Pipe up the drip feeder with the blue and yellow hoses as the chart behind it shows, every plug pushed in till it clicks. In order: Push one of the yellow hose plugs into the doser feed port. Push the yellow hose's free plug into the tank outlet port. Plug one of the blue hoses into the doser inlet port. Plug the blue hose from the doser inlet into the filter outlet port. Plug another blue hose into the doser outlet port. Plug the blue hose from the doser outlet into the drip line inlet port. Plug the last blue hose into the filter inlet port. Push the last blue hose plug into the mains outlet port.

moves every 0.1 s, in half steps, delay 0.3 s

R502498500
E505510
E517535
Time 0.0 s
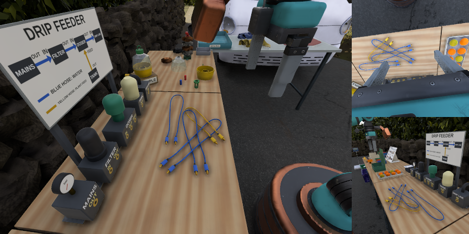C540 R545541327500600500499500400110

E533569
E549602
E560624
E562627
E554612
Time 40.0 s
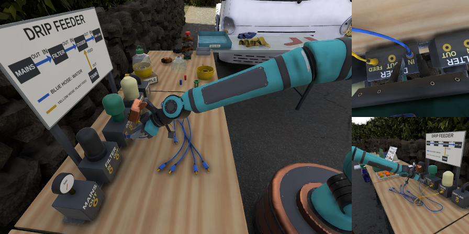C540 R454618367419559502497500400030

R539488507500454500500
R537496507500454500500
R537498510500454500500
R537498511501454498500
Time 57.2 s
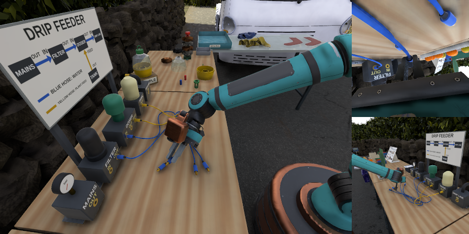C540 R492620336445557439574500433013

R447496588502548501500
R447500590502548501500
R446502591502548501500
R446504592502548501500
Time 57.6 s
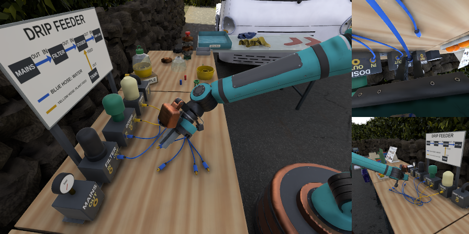C540 R484615348430557457552500415013

R444508588502548501500
R443512585502548501500
R437520578502548500500
R433532567502546500500
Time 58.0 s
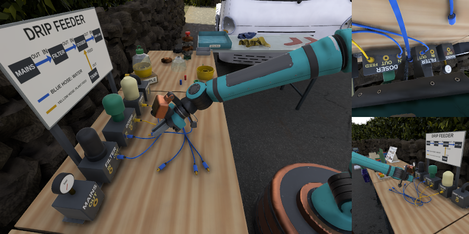C540 R474615365421558479526500403013

R438536545502538502500
R452536523500526502500
R472522507500514502500
hold
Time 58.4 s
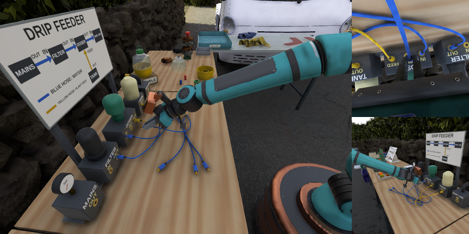C540 R463620378418558502498500400013

hold
hold
hold
hold
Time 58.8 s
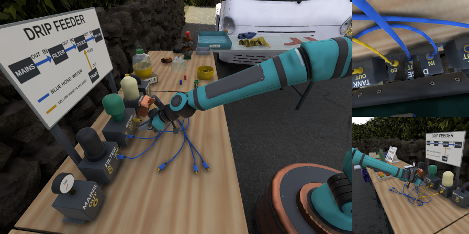C540 R458624380418557509489500401013

hold
hold
R502498498
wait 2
R490498499502500498500
R478496500
R474498501
R478496502
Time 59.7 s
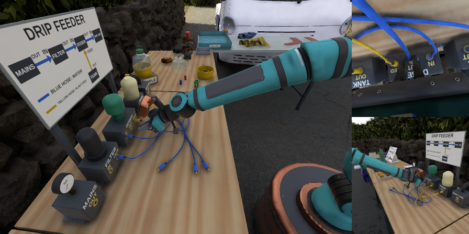C540 R458624380418557509489500401013

R482494502
R482494500
hold
R494498499
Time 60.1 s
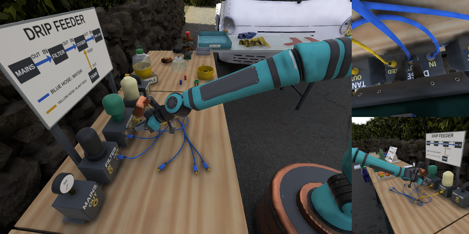C540 R453624380419558509489501401013

hold
hold
R486498500
R476498501
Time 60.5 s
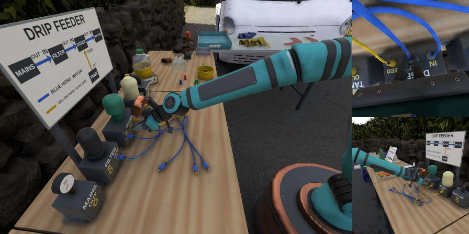C540 R452624381419558509489501401013

R470498501
R470498501
hold
hold
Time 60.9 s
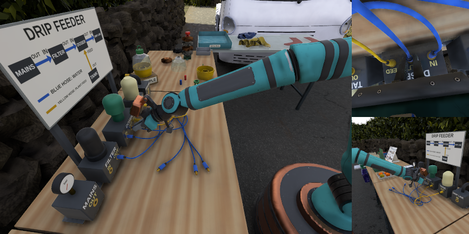C540 R451624381419559509489501401013

hold
hold
R494498499
R504498498
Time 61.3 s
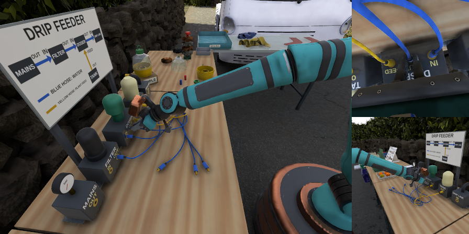C540 R450624381420559509489501401013

R508498497
hold
hold
hold
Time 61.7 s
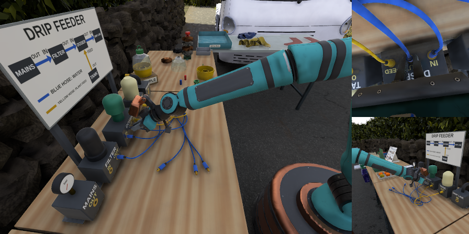C540 R450624381419558510489501401013

R506498497500500500517
hold
hold
hold
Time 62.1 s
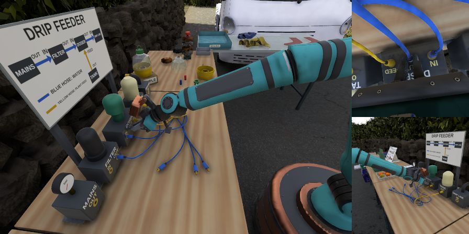C540 R450624381419558510489501401014

hold
hold
R518480496500494500500
R537460490500484500500
R562442477500474500500
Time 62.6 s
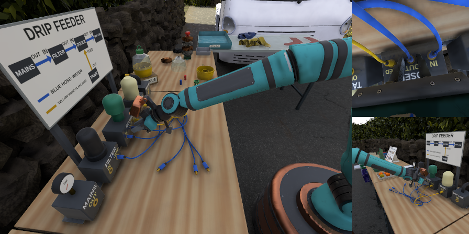C540 R450624381419558510489501401030

R575438464500466500500
R580450447498460500500
R579464433498458500500
R574482424498458500500
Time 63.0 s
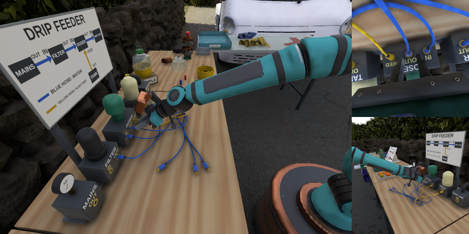C540 R457617379418558501499501400030

R571490415500458500500
R569496412500456500500
R568500411500456500500
R567504411499456497500
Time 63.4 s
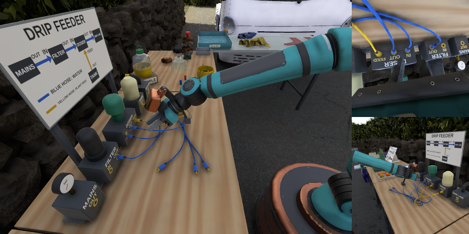C540 R471612367420558481523500403030

R563510414499458497500
R555522420499456497500
R543536430500458500500
R523548451500464500500
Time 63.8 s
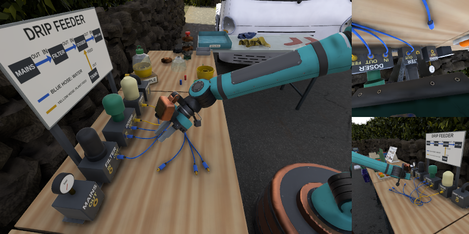C540 R482612352428558461547500412030

R507552468498472499500
R500536484
R500516494499492499500
hold
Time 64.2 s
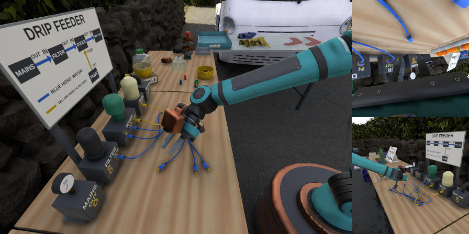C540 R489618341439558446567501425030

hold
R501498499
R499502496
R491512489500498500500
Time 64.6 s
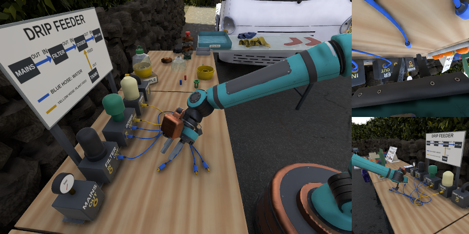C540 R489622340442558442571500429030

R483524480500496500500
R476540476
R478550477
R486544483501498501500
R494530491
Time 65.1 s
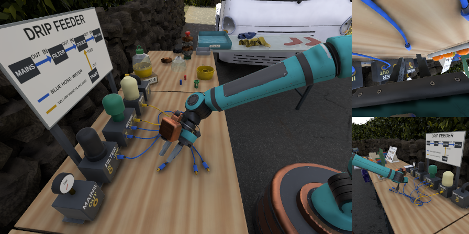C540 R487625338443558441572500430030

R500512497
hold
R501498499
R501498499500500500470
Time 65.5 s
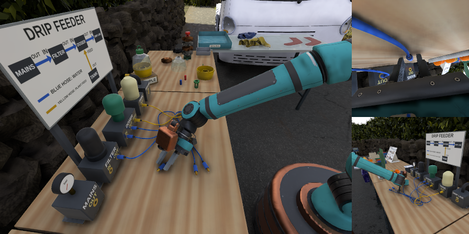C540 R484632336444558441572500431030

hold
hold
hold
hold
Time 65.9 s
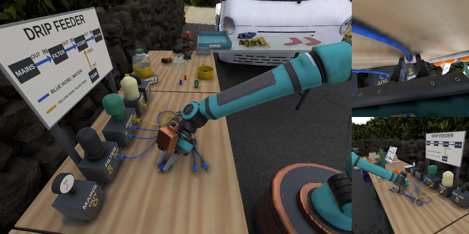C540 R484633336444558441572500431016

hold
R500476500500506500500
R498454504500514500500
R497420517500524500500
R496404538501532501500
R493414572501534501500
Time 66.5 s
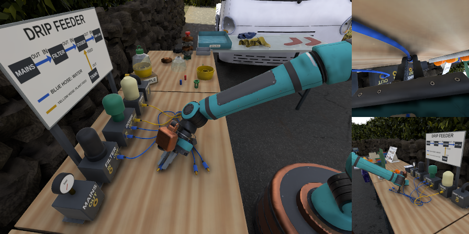C540 R484632336443558441572500431012

R493442603502532501500
R491472627500528500500
R490488633500524500500
R492496633500522500500
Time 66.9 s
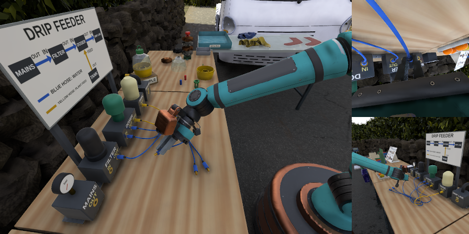C540 R483616344433558453557500418012

R492498633502520501500
R493500634502520501500
R493500634502520501500
R493500633500520500500
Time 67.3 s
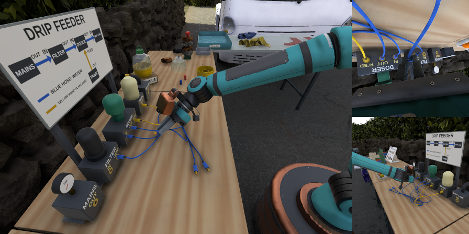C540 R481614367427558463545500411012

R493498631500520500500
R493500632502520501500
R494500633502522501500
R494500634502520501500
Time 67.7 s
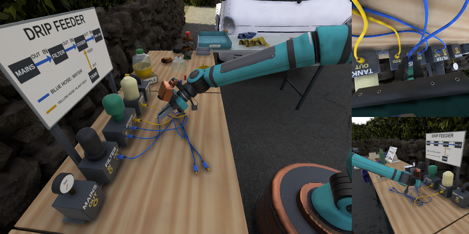C540 R479615391423558472534500406012

R494500633500520500500
R492498634500520500500
R492498633502522500500
R490500632502522500500
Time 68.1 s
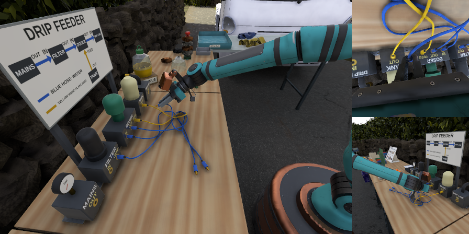C540 R478615415420558482522500403012

R487506629502524500500
R474518622502528500500
R461530607502532502500
R455536570502528502500
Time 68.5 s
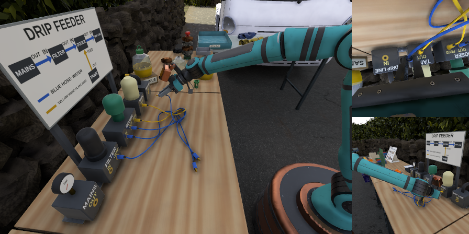C540 R476616439419558492510500400012

R458532536500522502500
R474518509
R488506499502506500500
hold
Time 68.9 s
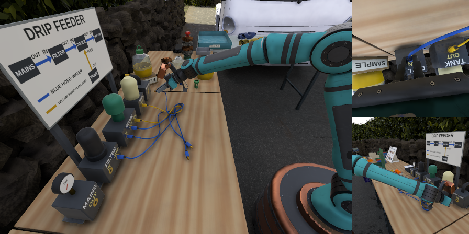C540 R469622457418558506493500400012

hold
hold
hold
hold
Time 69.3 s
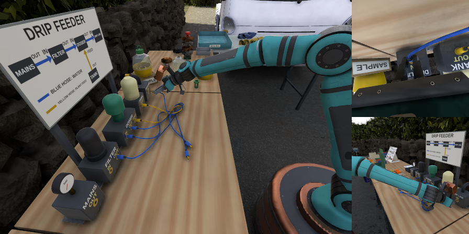C540 R467624458419558510489501401012

hold
R502494498
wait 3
R490496501498500500500
R478498502
R472498503
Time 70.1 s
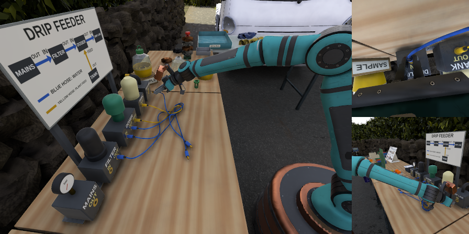C540 R467623457419558510489501401012

R476498503
R480496502500500502500
R484496502
R488498499
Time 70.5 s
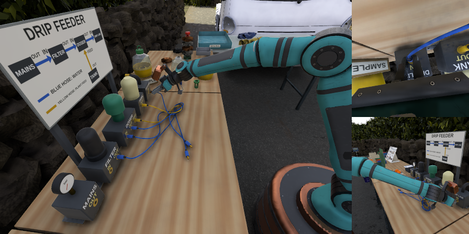C540 R463624458419558509489500401012

hold
hold
hold
R488496501
